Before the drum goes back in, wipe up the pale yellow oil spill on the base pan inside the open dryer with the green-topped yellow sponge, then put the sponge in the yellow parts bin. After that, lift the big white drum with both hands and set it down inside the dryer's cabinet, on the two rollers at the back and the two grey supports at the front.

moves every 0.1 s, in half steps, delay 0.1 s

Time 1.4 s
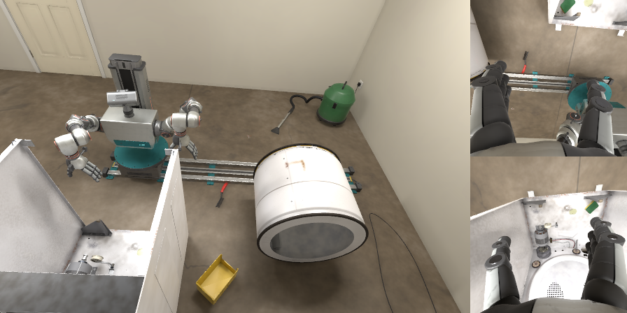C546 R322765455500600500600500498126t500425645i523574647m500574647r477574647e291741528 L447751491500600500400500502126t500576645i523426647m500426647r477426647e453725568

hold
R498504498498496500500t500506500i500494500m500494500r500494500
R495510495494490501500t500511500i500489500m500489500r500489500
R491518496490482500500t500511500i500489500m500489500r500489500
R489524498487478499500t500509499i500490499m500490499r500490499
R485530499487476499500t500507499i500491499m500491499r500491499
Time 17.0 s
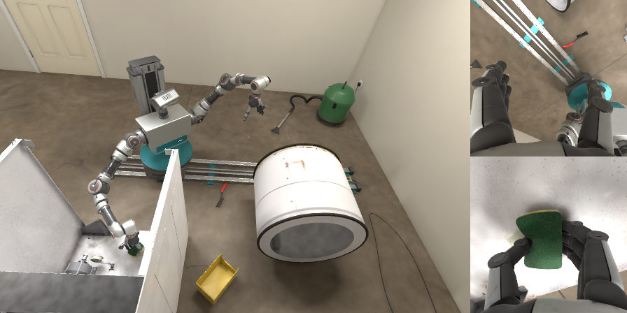C546 R364919423499598482411507546039t500467646i523524647m500524647r477523647e306839488 L553751594500600500423500436126t500576645i523426647m500426647r477426647e507725656

R541508481m500498500
R550508476
R554508474
R555508473
R554508476
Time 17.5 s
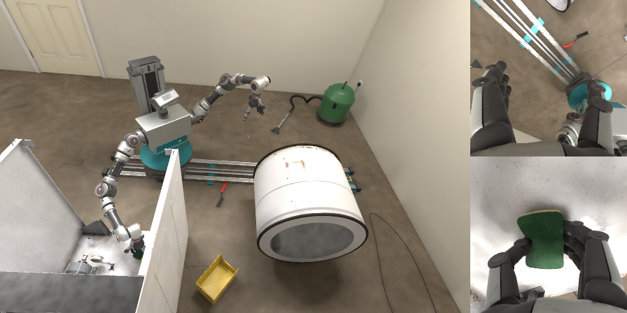C546 R377919417499599483411507546040t500467646i523525647m500525647r477525647e320843484 L553751594500600500423500436126t500576645i523426647m500426647r477426647e507725655

R552506476
R549500479
R545488482500500500500
R540458487504500499500m500496499
R537430492508500498500
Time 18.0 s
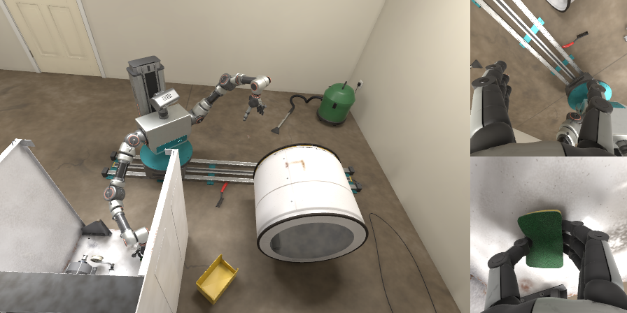C546 R389915411499599485411506546040t500467646i523525647m500525648r477525647e333842479 L553751594500600500423500436126t500576645i523426647m500426647r477426647e507725655

R541414493510500500500
R544408494510502500500e542470478
R543404492512502499500
R539410493512500499500
R536422494510500500500
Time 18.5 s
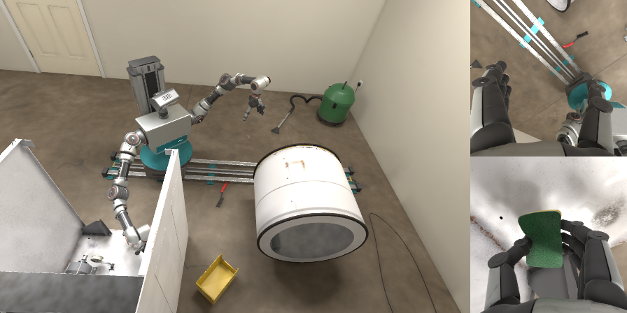C546 R400890410500600495412502547040t500467646i523525647m500525647r477525647e344832474 L553751594500600500423500436126t500576645i523426647m500426647r477426647e507725655

R530436495508500500500
R522454497
R514468497504500499500
R508484498
hold
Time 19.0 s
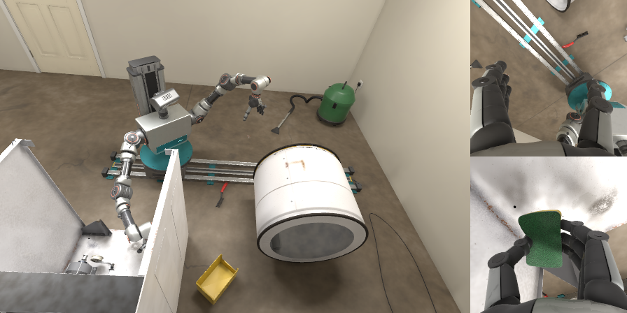C546 R406878409500600500412500547040t500467646i523525647m500525647r477525647e350826471 L553751594500600500423500436126t500576645i523426647m500426647r477426647e507725656

hold
hold
hold
hold
hold
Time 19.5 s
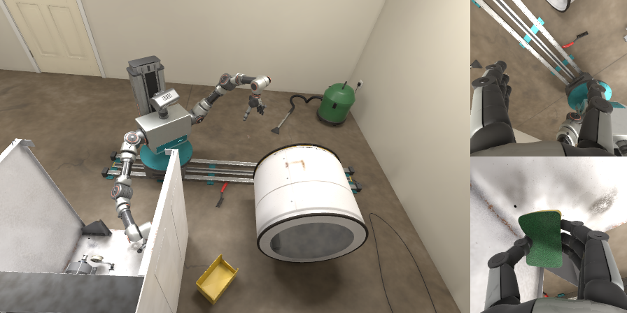C546 R406878409500600500412500547040t500467646i523525647m500525647r477525647e351825471 L553751594500600500423500436126t500576645i523426647m500426647r477426647e507725656

R498502500
hold
hold
hold
R497496505503504495500
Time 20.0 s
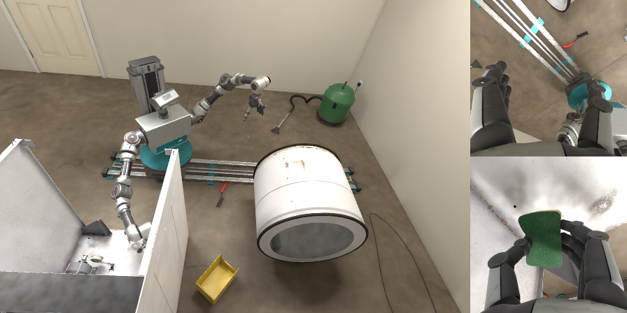C546 R406878409500600500412500547040t500467646i523525647m500525647r477525647e350825471 L553751594500600500423500436126t500576645i523426647m500426647r477426647e507725656

R492490512508510490500
R486482522513516483500
R480476531515520476500
R470468540520526469500
R461460546521530467500
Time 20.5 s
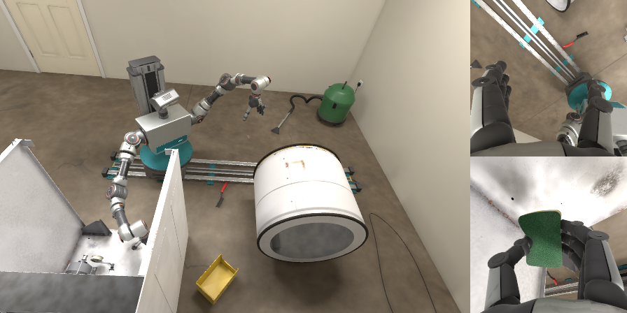C546 R401872416520597510422509562040t500467646i523525647m500525647r477525647e337830473 L553751594500600500423500436126t500576645i523426647m500426647r477426647e507725656

R453456554521530467500e407534531
R449456563520528469500e401534541
R449464567515526474500e398526548
R452474570510524479500e399520553
R460488570507522484500
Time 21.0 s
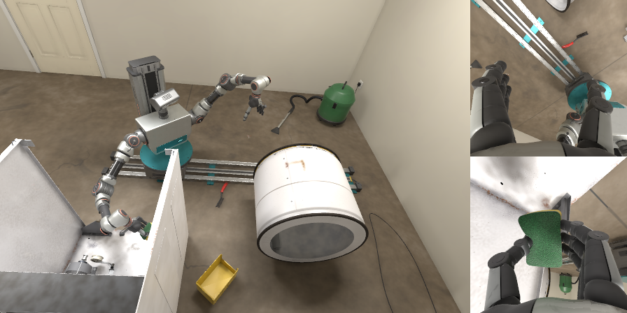C546 R389862433548587513445518582040t500467646i523525647m500525647r477525647e309838485 L553751594500600500423500436126t500576645i523426647m500426647r477426647e507725656

R469500571504520489500
R480512574500518492500
R487522579499518494500e434514562
R493536586499522496500e444524568
R496548591498524498500e451530575
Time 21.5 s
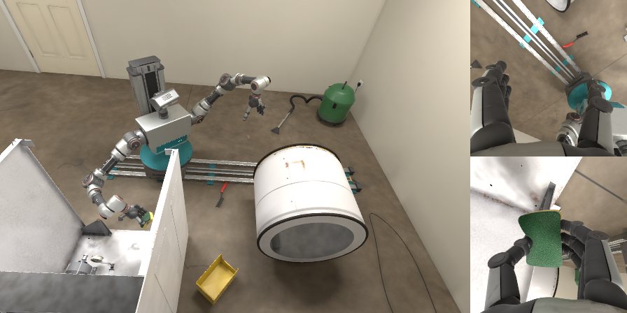C546 R384866455555583502464522591040t500467646i523525647m500525647r477525647e289841503 L553751594500600500423500436126t500576645i523426647m500426647r477426647e507725656

R502556598498526500500e461538581
R507562603498528502500e471542582
R511564604503528503500
R513560604507530505500
R515552595508530506500
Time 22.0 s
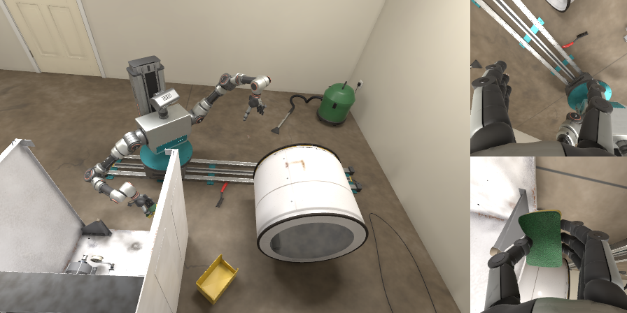C546 R386883483552585487490521597040t500467646i523525647m500525647r477525647e282852524 L553751594500600500423500436126t500576645i523426647m500426647r477426647e507725656

R514542581508526506500
R512530561507520505500
R507520541507514503500
R504510520
hold
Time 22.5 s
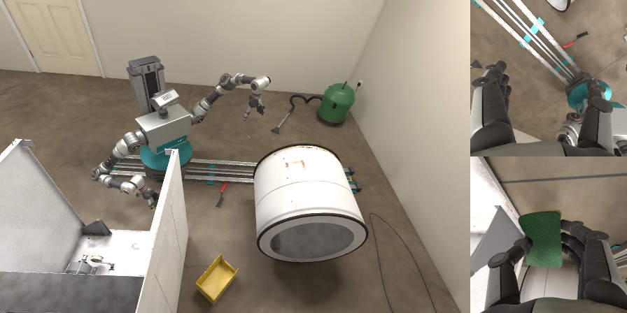C546 R388891498546587483506516599040t500467646i523525647m500525647r477525647e284859533 L553751594500600500423500436126t500576645i523426647m500426647r477426647e507725656

hold
hold
B501502504
B507508515
B515517531
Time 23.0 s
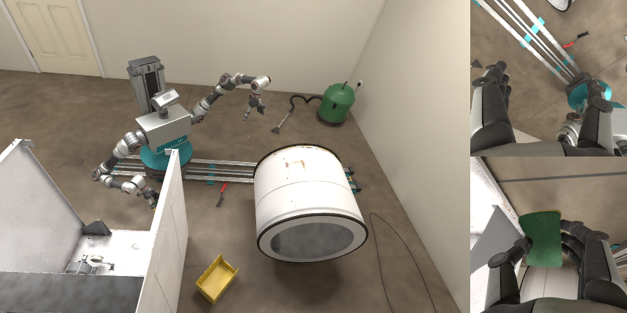C546 R392891497547587485504515599040t500467646i523525647m500525647r477525647e288859531 L555750597500600500424500435126t500576645i523426647m500426647r477426647e508725658

B522526547
B529530558
B533532564
B535532565
B535528563
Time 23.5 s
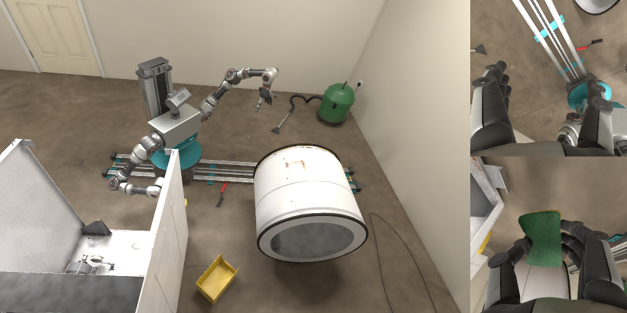C546 R441890501549587495482516597040t500467646i523525647m500525647r477525647e332859510 L578751634500600500441500420126t500576645i523426647m500426647r477426647e519725683

B532523555
B526517544
B518511530
B508504514
B505502509
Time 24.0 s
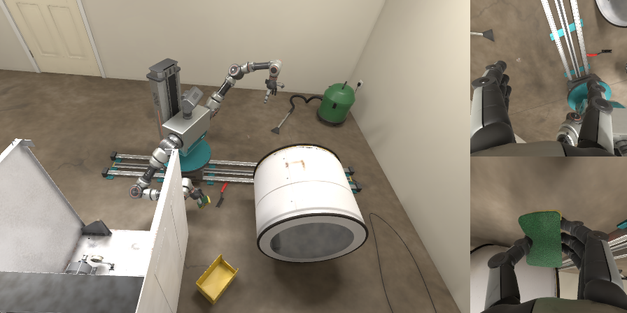C546 R472891506549587502468515593040t500467646i523525647m500525647r477525647e362859500 L589751658500600500453500412126t500576645i523426647m500426647r477426647e523725697

B510506518
B520511535
B530514549
B537516560
B542516566
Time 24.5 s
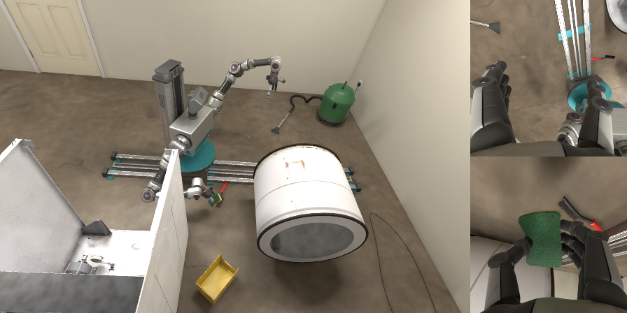C546 R502891514548587510455515588040t500467646i523525647m500525647r477525647e394859491 L594750681500600500467500406126t500576645i523426647m500426647r477426647e523725711

B544515568
B542513565
B538509558
B531505548
B523502535
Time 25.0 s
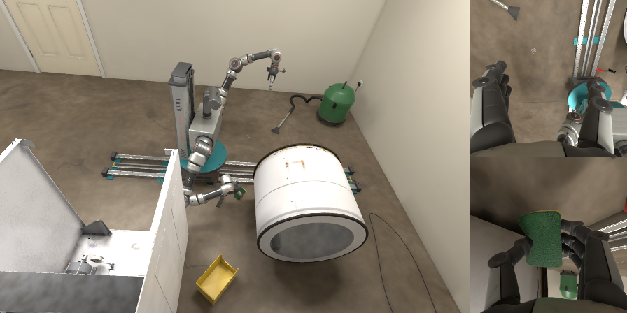C546 R546891531544587521435515575040t500467646i523525647m500525647r477525647e448859484 L597751715500600500490500401126t500576645i523426647m500426647r477426647e521725727

B512501519
hold
hold
hold
hold
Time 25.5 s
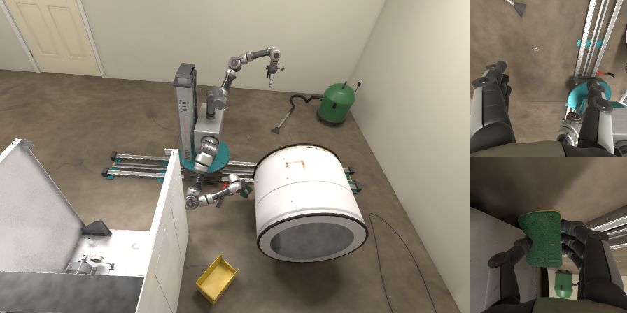C546 R552891534544587522433515573040t500467646i523525647m500525647r477525647e455859483 L597750719500600500493500400126t500576645i523426647m500426647r477426647e520725729

hold
R500500498495496503500
R497500497488492509500
R496500493482488512500
R495500487475484516500
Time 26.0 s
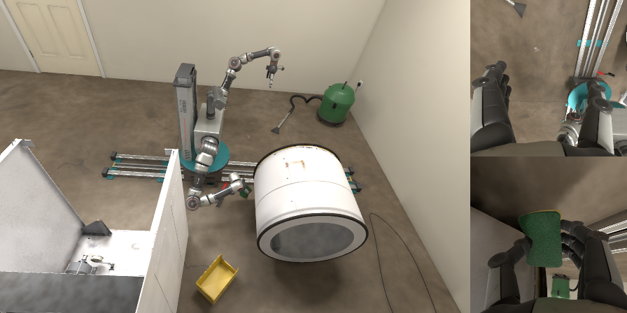C546 R551891533538591517428518567040t500467646i523525647m500525647r477525647e461858480 L597751719500600500493500400126t500576645i523426647m500426647r477426647e520725729

R492498473467482518500
R488496458461480517500
R483498444461478517500
R482498436462476515500
R481500433462472513500
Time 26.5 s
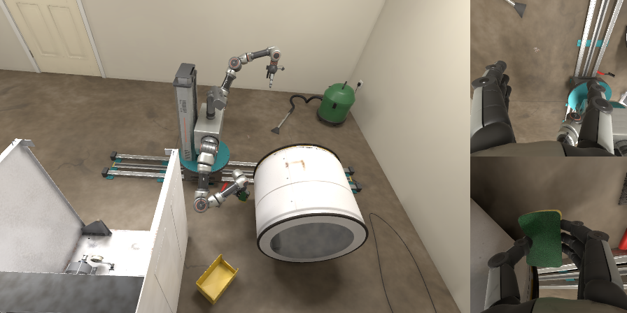C546 R548890521524597493415524546040t500467646i523525647m500525647r477525647e472852473 L597751719500600500493500400126t500576645i523426647m500426647r477426647e521725729

R481500433462470515500
R479498425463472517500
R477496417465474516500
R469496409467476518500
R464494404467478518500
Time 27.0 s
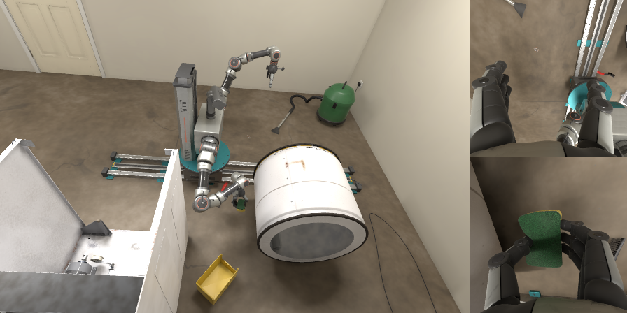C546 R542890499516592464403522513040t500467646i523525647m500525647r477525647e474834462 L597751719500600500493500400126t500576645i523426647m500426647r477426647e520725729

R465494407473482516500
R468496413479488517500
R471500416485494516500
R471498416491500514500
R470492404495508513500
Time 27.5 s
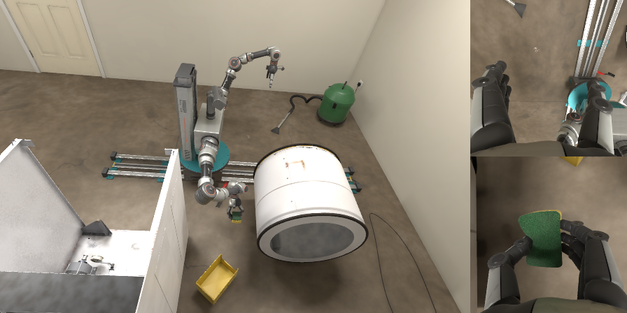C546 R531889471507584446400506497040t500467646i523525647m500525647r477525647e487785455 L597751719500600500493500400126t500576645i523426647m500426647r477426647e520725729

R470488392497514513500
R474484385501518512500
R482482383504522509500
R486480382505524505500
R488480382507526503500e498470511
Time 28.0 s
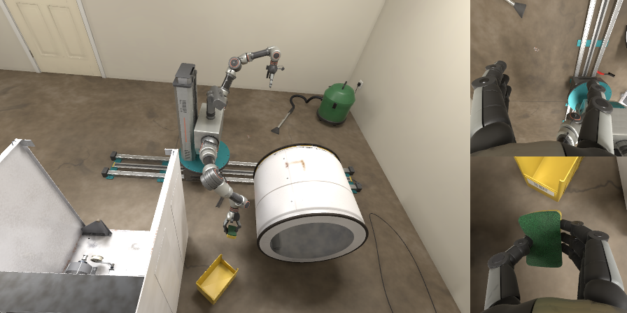C546 R524885439489585448401497515040t500467646i523525647m500525647r477525647e490764461 L597751719500600500493500400126t500576645i523426647m500426647r477426647e520725729

R488480382506526501500
R486480384506526499500
R485484387507526494500
R483488389508526492500
R481500396510524488500
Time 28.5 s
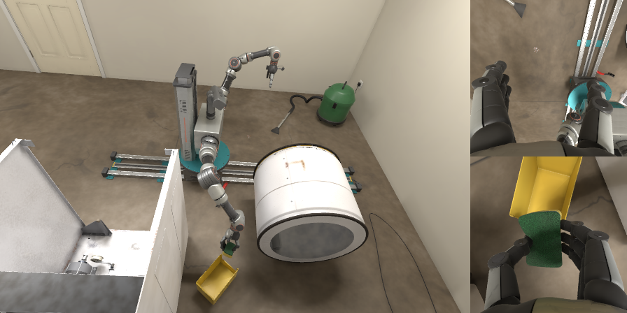C546 R520880407480589459408497540040t500467646i523525647m500525647r477525647e484767459 L597751719500600500493500400126t500576645i523426647m500426647r477426647e520725729

R478510402509522486500
R478520413509520486500
R479528425509518484500
R481528445507514486500
R487522462504510491500
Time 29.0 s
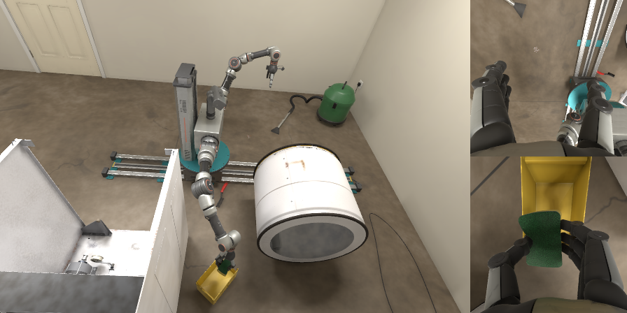C546 R514886385486595472417504556040t500467646i523525647m500525647r477525647e477785455 L597750719500600500493500400126t500576645i523426647m500426647r477426647e520725729

R494512481501506494500
hold
hold
hold
hold
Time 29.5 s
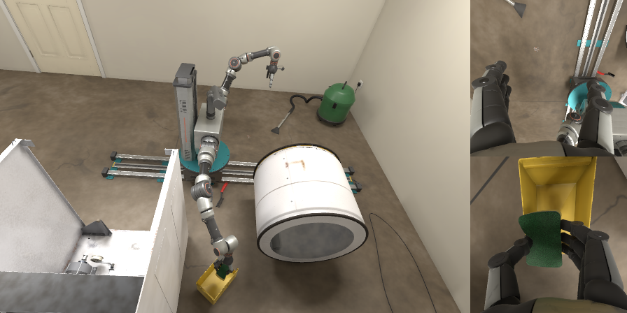C546 R514887383488595472419507558040t500467646i523525647m500525647r477525647e477788454 L597751719500600500493500400126t500576645i523426647m500426647r477426647e520725729

hold
hold
hold
hold
R495514507502498500500
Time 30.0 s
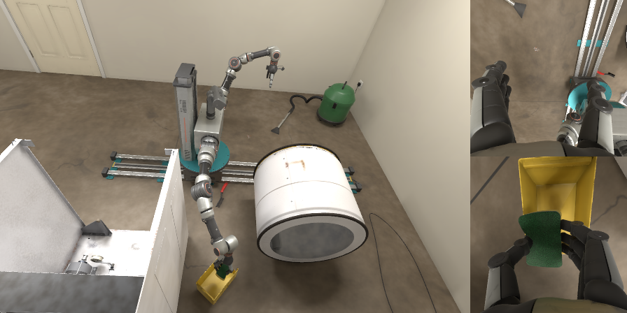C546 R514887383488595472419507558040t500467646i523525647m500525647r477525647e477788454 L597751719500600500493500400126t500576645i523426647m500426647r477426647e520725729

R491530514503498497500
R493544514503498497500
R495550507
R497554503
R498554502
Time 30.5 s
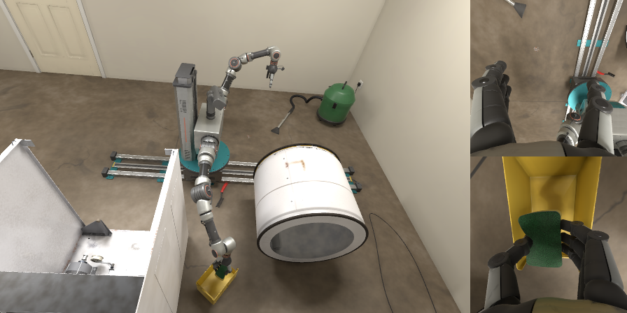C546 R512898385489596474418506557040t500467646i523525647m500525647r477525647e477793454 L597751719500600500493500400126t500576645i523426647m500426647r477426647e520725729

R500554502
R500554500
R502552500
R500552500
R500552500
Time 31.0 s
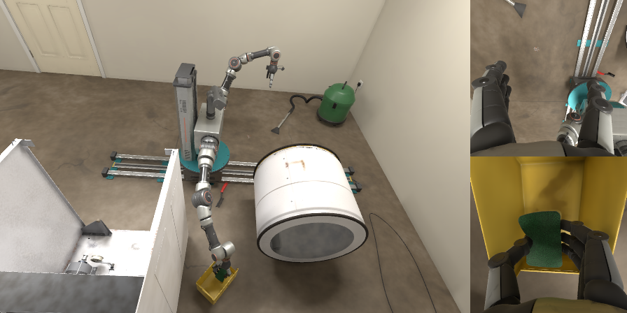C546 R512914385489596474418506557040t500467646i523525647m500525647r477525647e478811455 L597751719500600500493500400126t500576645i523426647m500426647r477426647e520725729

R500552500
R500546500
R500536500
R500518500
hold
